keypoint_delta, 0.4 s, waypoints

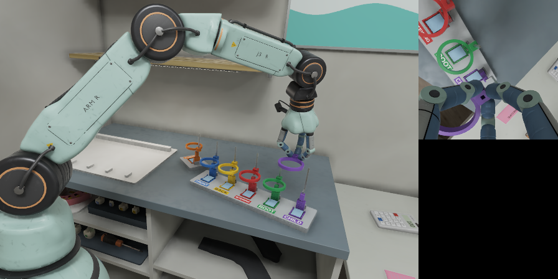R 267 293 691, 15 97 21, 99 -13 -9, 8, tips 0 -16 146, 5 2 145, -13 7 146. Base. Camera 487, 1 35 94, 100 -4 0

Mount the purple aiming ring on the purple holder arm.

R536503492509498502494500503t500511495i492496495m512490492
